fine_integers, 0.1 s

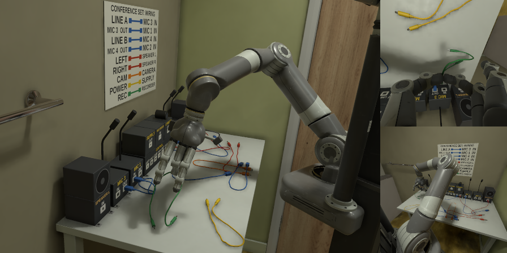R 282 524 138, 6 22 -97, -60 79 14, 0, tips 0 -12 158, 30 95 177, 0 8 161, -30 94 176. Camera -430 1059 574, 74 -60 -30, -61 -79 7
28240,52436,13792,-9412,28552,2847,0,0,-1207,15830,3034,9459,17677,0,825,16116,-3034,9420,17606

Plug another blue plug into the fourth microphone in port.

29935,50186,10971,-9405,28588,2914,0,0,-407,15331,3034,9449,17685,0,-524,15316,-3034,9427,17599
